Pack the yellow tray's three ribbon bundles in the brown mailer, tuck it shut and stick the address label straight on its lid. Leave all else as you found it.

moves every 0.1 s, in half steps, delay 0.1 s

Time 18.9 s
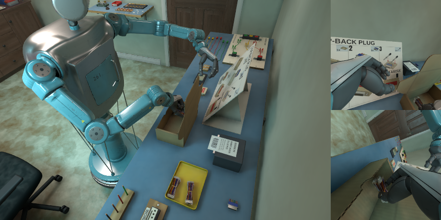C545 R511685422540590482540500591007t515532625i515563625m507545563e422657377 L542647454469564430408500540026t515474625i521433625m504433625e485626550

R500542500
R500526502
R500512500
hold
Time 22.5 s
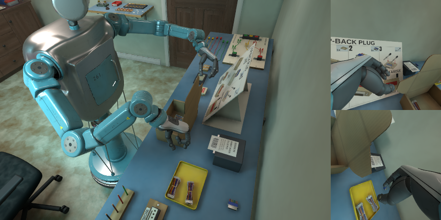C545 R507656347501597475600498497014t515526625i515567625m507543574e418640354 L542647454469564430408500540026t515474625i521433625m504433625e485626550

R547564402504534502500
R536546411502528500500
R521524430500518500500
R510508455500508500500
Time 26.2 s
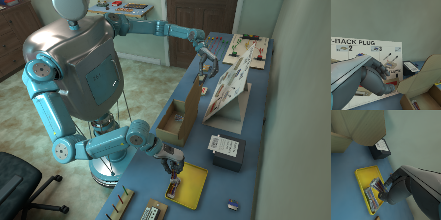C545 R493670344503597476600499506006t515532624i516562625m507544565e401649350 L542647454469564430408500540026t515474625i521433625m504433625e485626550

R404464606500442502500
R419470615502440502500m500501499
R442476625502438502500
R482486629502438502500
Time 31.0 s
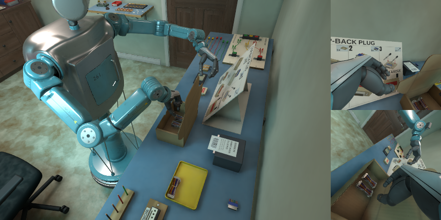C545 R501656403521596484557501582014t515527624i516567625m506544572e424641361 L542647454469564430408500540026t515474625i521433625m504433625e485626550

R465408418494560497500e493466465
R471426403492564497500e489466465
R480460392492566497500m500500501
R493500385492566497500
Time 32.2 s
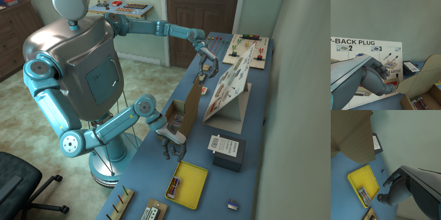C545 R499662340486592463594501467014t515527624i516567625m506544574e416641352 L542647454469564430408500540026t515474625i521433625m504433625e485626550

R502514454498512498500
R500506480
hold
hold
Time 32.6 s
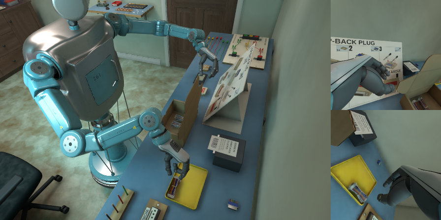C545 R500665332484592463591500459014t515527624i516567625m506544574e416641352 L542647454469564430408500540026t515474625i521433625m504433625e485626550

hold
R498522502
R496546504
R492570503
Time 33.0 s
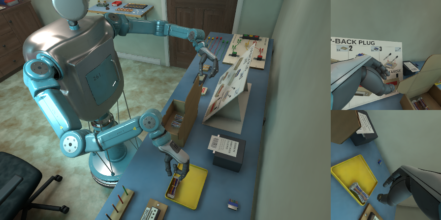C545 R499670332484591463591500460014t515527624i516567625m506544574e414643353 L542647454469564430408500540026t515474625i521433625m504433625e485626550

R491580505
R494578503
R498568502
R500552500
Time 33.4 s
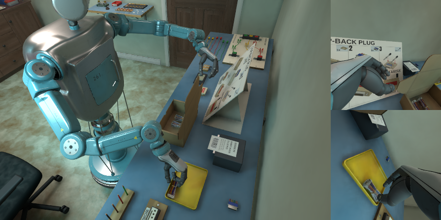C545 R498686333484591463592500460014t515527624i516567625m506544574e411649355 L542647454469564430408500540026t515474625i521433625m504433625e485626550

R500536500
R502518500
hold
hold
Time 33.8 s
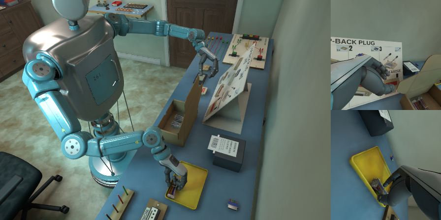C545 R498690333484591463592499460014t514526624i516567625m506544574e411650356 L542647454469564430408500540026t515474625i521433625m504433625e485626550

hold
Rt502500500i500495500
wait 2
Ri500495500
R498504500t502503500i500497499m500500499
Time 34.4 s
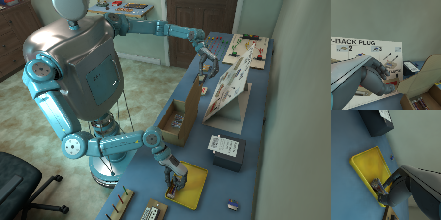C545 R498690333484591463592499460012t514526624i516563625m506544574e411650356 L542647454469564430408500540026t515474625i521433625m504433625e485626550

Rt502508499i501493498m500500497
Rt502513497i501490496
Rm500500497
R500492498t503513497i502490497m500500497
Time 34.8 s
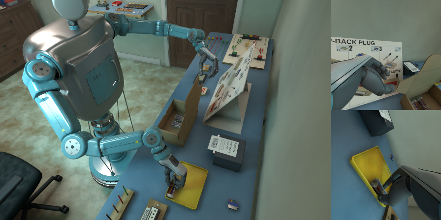C545 R498690333484591463591500460009t514528624i516559624m507544572e411650356 L542647454469564430408500540026t515474625i521433625m504433625e485626550

R500470498m500500497e501486488
R496444504500496500500t501510498i501492498m500500497
R487428515500492500500t500505499i500495499m500500497
R467420533500478500500t500504500i500496499m500500497
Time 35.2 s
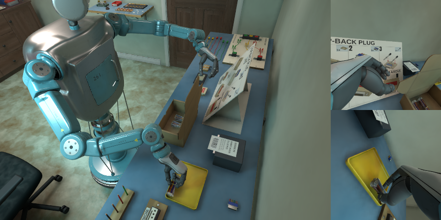C545 R497682333485591463592500461008t515529624i516560625m507544568e410647353 L542647454469564430408500540026t515474625i521433625m504433625e485626550

R446414557500458500500t501504499i501495498m500500497
R433420578500440502500t501506499i501494498m500500497
R436430588500432502500t501508498i501493498
R451446594500428502500t500510497i501492497m500501498
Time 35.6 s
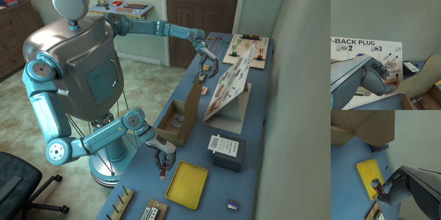C545 R487666346498591459600499493009t515528624i516560625m507544565e397645345 L542647454469564430408500540026t515474625i521433625m504433625e485626550

R471464598500428502500t501511497i502490497
R493484600500428502500t501512497i502489496
R517502600502428500500t501511497m500500499
R537516600502426500500
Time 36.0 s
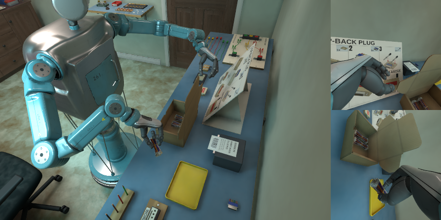C545 R482659366518591462590500543008t514529624i516560625m507545563e395643343 L542647454469564430408500540026t515474625i521433625m504433625e485626550

R549528599502426500500
R555530601500432500500
R558530606500438500500
R549520597500450500500
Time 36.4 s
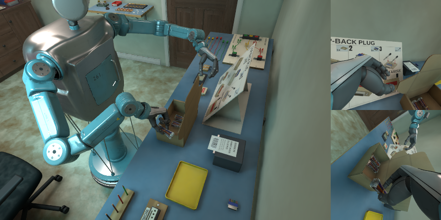C545 R493665388534591476558500582008t514529624i516560625m507545563e408644350 L542647454469564430408500540026t515474625i521433625m504433625e485626550

R531508577502470500500
R513500549502486500500
R504498522t501509498i501491497
Rt501505499i501495499
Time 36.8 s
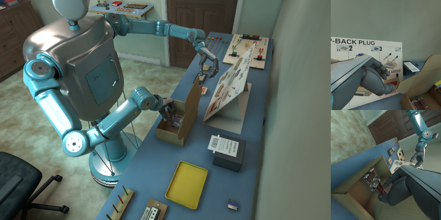C545 R499667402537591484540500592008t514529624i516560625m507545563e415645355 L542647454469564430408500540026t515474625i521433625m504433625e485626550

Rt500504499i500496499m500500501
Rt501504499
R500504498m500500502
R509524495
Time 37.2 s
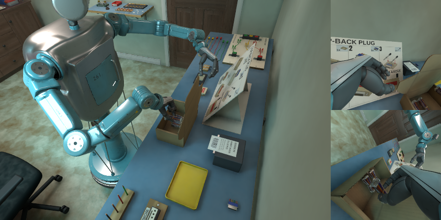C545 R499666403537591484540500591009t514528624i516560625m507545563e415645355 L542647454469564430408500540026t515474625i521433625m504433625e485626550

R515550493
R513570495
R506578497
R502572498
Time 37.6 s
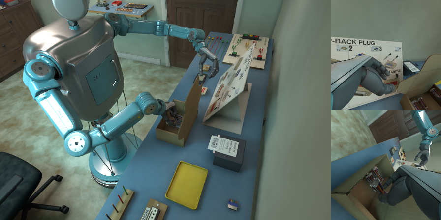C545 R501677402537591484540500591009t514528624i516560625m507545565e413649357 L542647454469564430408500540026t515474625i521433625m504433625e485626550

R500560500
R500546500
R500534500
R500518500
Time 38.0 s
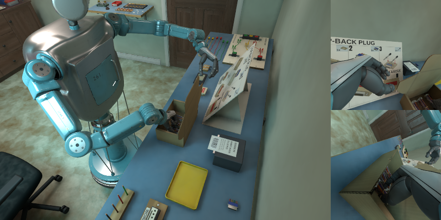C545 R501689401537591484540500591009t514528624i516560625m507545565e411653359 L542647454469564430408500540026t515474625i521433625m504433625e485626550

hold
R500502500t500505499i501495498
Rt500504499
Rt500505499
Rt500502500i500497500
Rt501500500i500500501
Rt500499500i500501500
Rt500498500i500502500
Rt500498500
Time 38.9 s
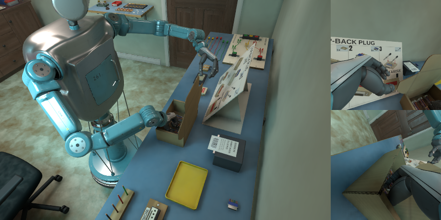C545 R501691401537591484541500591012t514527624i516562625m507545565e411653360 L542647454469564430408500540026t515474625i521433625m504433625e485626550

Rt500498500i500502500
Ri500504500m500500502
Rt501501500m500498504
Rt501501500i500503500m500499503
Rm500498505
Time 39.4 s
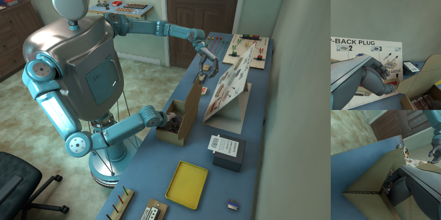C545 R501691401537591484540500591014t515526624i516566625m507544568e411653360 L542647454469564430408500540026t515474625i521433625m504433625e485626550

R500488500i499501500
R500470500m500499504
R500446500
R500424500m499500502
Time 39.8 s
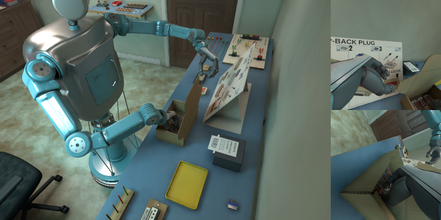C545 R501685401537591484540500591013t515526624i515567625m507542572e412651358 L542647454469564430408500540026t515474625i521433625m504433625e485626550

R498404496504504500500m499501502
R493388487514514505500
R488386477525526510500
R487394469537538513500
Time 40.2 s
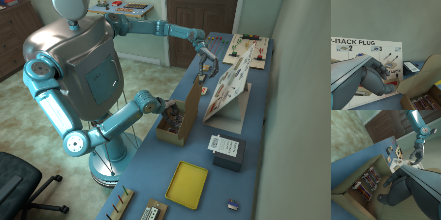C545 R500663399533594489549493587014t515526624i515567625m506543574e415644354 L542647454469564430408500540026t515474625i521433625m504433625e485626550

R487406467545544516500
R485418464548546519500
R487426465548546519500
R487432463547548518500
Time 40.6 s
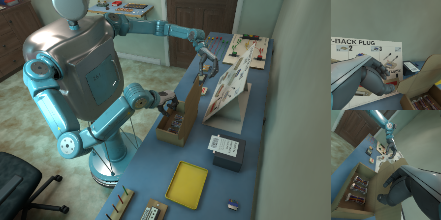C545 R497645393520597512576476561014t515526624i515567625m506543574e413641350 L542647454469564430408500540026t515474625i521433625m504433625e485626550

R490438457547548516500
R491446449547546516500
R494466439547546518500
R498494432548546519500
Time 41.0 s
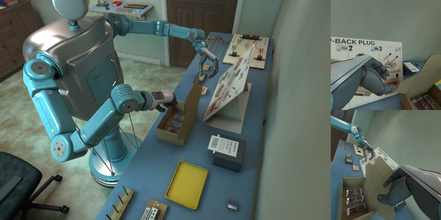C545 R495634383517591538594473522014t515526624i515567625m506543574e408640347 L542647454469564430408500540026t515474625i521433625m504433625e485626550

R505524426549548517500
R509546428547548516500
R512558431545546518500
R513564429543544516500
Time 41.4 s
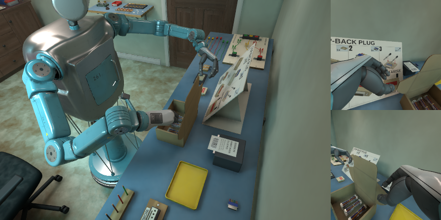C545 R497641369523576561597486482014t515526624i515567625m506543574e400646347 L542647454469564430408500540026t515474625i521433625m504433625e485626550

R510552431537538513500
R506530436527528511500
R502510456516516505500
R500502480
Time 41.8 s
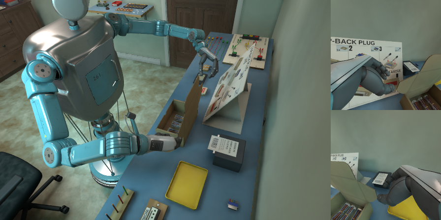C545 R499648357531564570592499460014t515526624i515567625m506543574e397649348 L542647454469564430408500540026t515474625i521433625m504433625e485626550

hold
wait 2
Rt500496501i500506501m500500504
Rt500484502i500518502m499504521
Rt500471501i502529501m498526543
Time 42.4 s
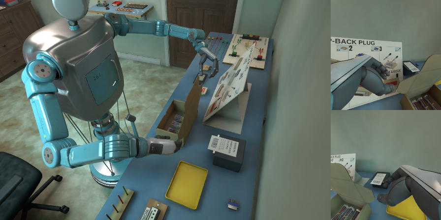C545 R498648356531564570592499460017t515525625i515570626m506543576e397649348 L542647454469564430408500540026t515474625i521433625m504433625e485626550

Rt501469499i503528499m498549545
Rt500475497i502521497m499558530
Ri505511497m500536511
Rt500494498m500520500
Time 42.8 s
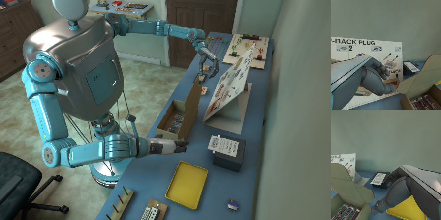C545 R498648356531564570592499460091t515492624i517602625m504593626e397649348 L542647454469564430408500540026t515474625i521433625m504433625e485626550

Rm500508499
hold
hold
hold
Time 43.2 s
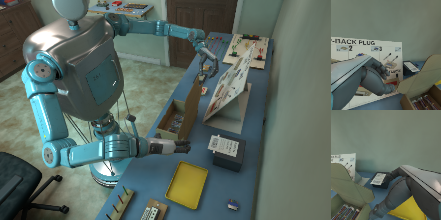C545 R498648356531564570592499460096t515488623i521602625m504606625e397649348 L542647454469564430408500540026t515474625i521433625m504433625e485626550

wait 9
R507510511t500511501i500497500m500494500 L495510489t500497500i500502500m500501500
R512518521500502502500t500517501i500491500m500488500 L490520479t501489497i500507498m500504499
R516524528t500516501m500487500 L486528475t500497499i500502499m500501499
R513526529t500514500i500495498m500487500 L486528475500500498500t501489497i500507498m500504499
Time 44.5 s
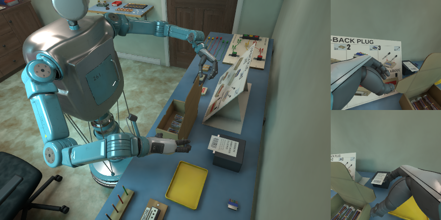C545 R500650359531564570591500459081t515500624i521595627m504598625e398650349 L541650451469564430408500540017t516468623i521437625m504435625e485628549

R513528531t500514500i500493499m500488500 L485530470t499504501i500498501m500500501
R515528532t500513500i500489500m500488500 L485528468t500498500i500501500m500501500
R515528530t500512500i500487500m500488500 L487528471t500492498i500505499m500504499
R514526527t500510500i500488500m500488500 L486526473t500504501i500498501m500499500
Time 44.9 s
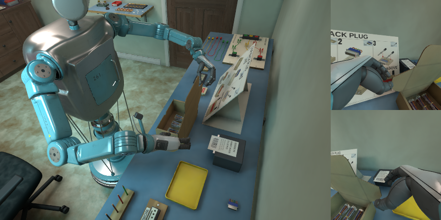C545 R503656366531565570591500459053t515516624i521585626m504583625e399653353 L538656445470565430408500540014t516467623i521438624m504436625e486631546

R512524525t500509500i500488500m500488500 L488524475m500499500
R510522523t500508500i500488500m500488500 L490520477m500498501
R507514515t500501500i500494500m500496500 L495512486
Rt500503499i500497499 L498504496
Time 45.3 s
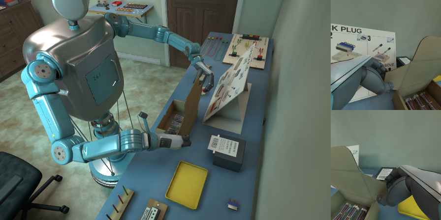C545 R505661371531565570591500459028t515526624i521570626m504568625e400655355 L535661440470565430408500540019t515470624i521436625m504436625e486633543

Rt500499500i500498500m500498500
Rt500503500i500495500m500496500
Ri500496500
Rt500501500i500499500m500499500
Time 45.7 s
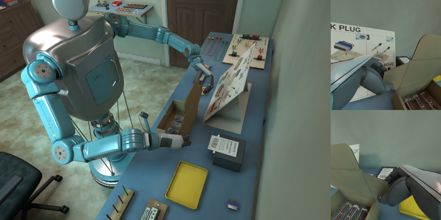C545 R505661371531565570591500459024t515527624i521566625m504566625e400655355 L535661440470565430408500540020t515471624i521436626m504436625e486633543

Rt500506499i500497499m500498499 Lt500499500i500502500m500501500
Rt500502500i500497500m500497500 Lt500495500i500506500m500505500
Rt500503500i500496500m500496500
Rt500502501i500497501m500496501 Li500506500m500505500
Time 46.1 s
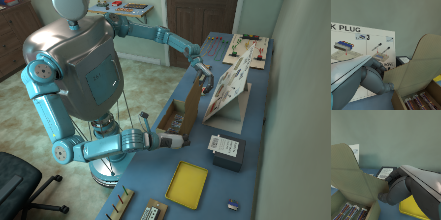C545 R505661371531565570591500459017t516531624i521563625m504563625e400655355 L535661440470565430408500540014t515468624i521439626m504438625e486633543

Ri500496500m500496500 Lt500496500i500506500m500505500
Rt500503500i500495500m500495500 Li500506500m500505500
Rt500505500i500494500m500495500 Lt500496500i500506500m500505500
Ri500495500m500495500 Lt500496500i500505499m500505500
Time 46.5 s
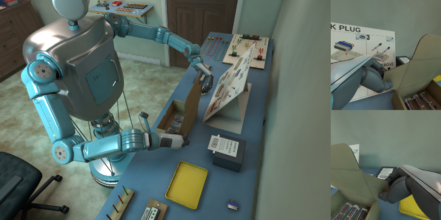C545 R505661371531565570591500459010t516533624i521558625m504558625e400655355 L535661440470565430408500540004t516464624i521446626m504444625e486633543

Rt499504500i500494500m500495500 Lt499496500i500503499m500504500
Rt499505500i500495500m500495500 Lt500499500i500504499m500500499
Rt500505500 Lt500495498i499506498m500501499
Rt500502499i500498499m500499499 Lt501491496i499508497m500502498
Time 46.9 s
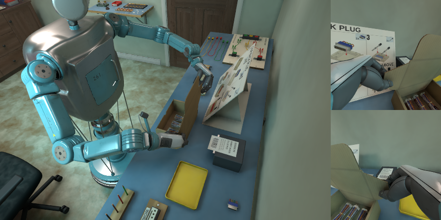C545 R505661371531565570591500459001t515537625i521553626m504553626e400655355 L535661440470565430408500540001t515463625i521448626m504447625e486633543

Rt501506497i500495497m500499498 Lt501489496i499508497
Rt501510496i499493497m500497498 Li499508497m500503499
Rt501511496
R496498502502506500500 L496500502500494500500
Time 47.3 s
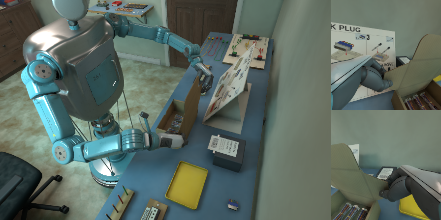C545 R506661371531565570591500459000t515538624i521552625m504553625e400655355 L535661440470565430408500540000t515462624i521449626m504448625e486633543

R492498503502516500500 L492500503500484500500
R487500509500526500500 L485502507500474500500
R483500512498534500500 L479502506500466500500
R480500516500542500500 L474502504500458502500
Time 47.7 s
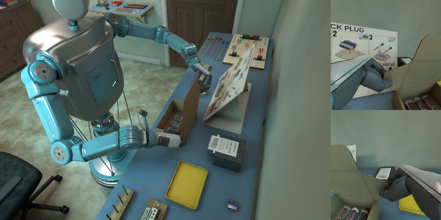C545 R504661372540564565585500447000t515538624i520551625m504553625e395659358 L534661440479565427404501527000t515462624i521449626m504448625e483635546

R480500522500550500500 L470502501500448502500
R479500528500558500500m501495497 L466502497500440500500
R481500534500564500500 L464502495498436500500
R485500537502554500500 L463500489498446500500m500505497
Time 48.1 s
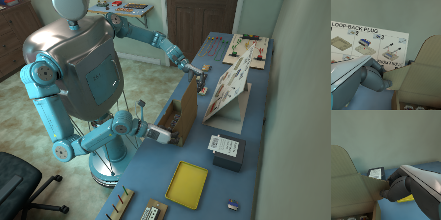C545 R500661375561565545559500419000t513539623i520551625m504554626e393669371 L529661441509565425401501489000t514461624i521449626m504447626e478647542

R489500537502538500500t504508497 L465500485498462500500
R493500535500528500500e516512544 L468502481500472500500
R496500538500528500500e520504526 L470502477500472500500
R500502538500530500500t502508498i500491497m500496499e528498523 L472502475500470502500m501503499
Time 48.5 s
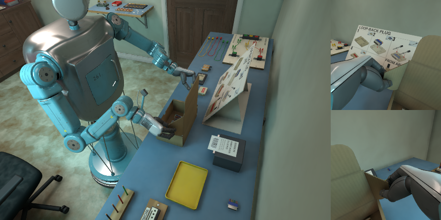C545 R498661380572564526534500406000t515539623i520553626m505552625e396672382 L523660439530564429408501462000t515461624i521448626m504448624e475655530

R505500537500532500500e536496525 L474504474500468502500
R507500535500532502500m500499499e542492524 L477504472502468502500
R509502531500530502500e544488520 L480504472502470500500m500501500
R506506527498524496500e529494517 L482508476500476496500
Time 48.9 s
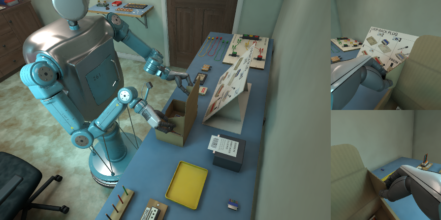C545 R498660386576564508511500401000t517538624i521554626m505551624e403671386 L519660435546564438419500441000t516462624i521447626m504449624e473660515

R500510526497516492500e504502516 L481514484497484492500
R492518521493508485500 L479520492493492485500
R486524519490502479500t499510497m500500501 L478526498490498479500
R484532517488498475500 L478534502490502477500e481516530
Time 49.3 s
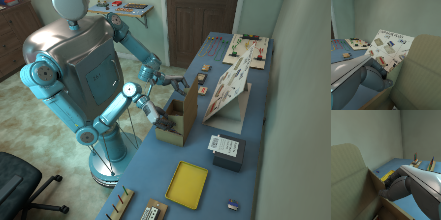C545 R497662389582557496498496400000t517538624i521555627m505551624e400673389 L516662434559556442427504431000t517462624i521446627m504449624e469663513

R485536515488496475500 L480538502490504475500
R487538515488496475500 L482540500490504475500
R491540513488496477500 L486542501490504475500t498490497i500511496
R493538507488492479500t498509497 L490540503492508477500
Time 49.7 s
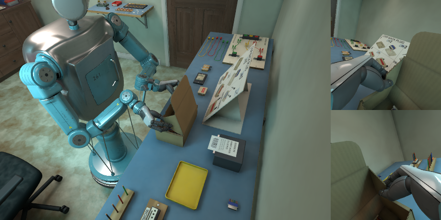C545 R493667391592539492496488401000t517539624i522556627m505552625e389675387 L513667435568539438429513431000t517462624i521446627m504449625e464666519

R494534501487486485500 L495536506498512482500
R496526500491486491500 L500526504501512488500
hold
hold
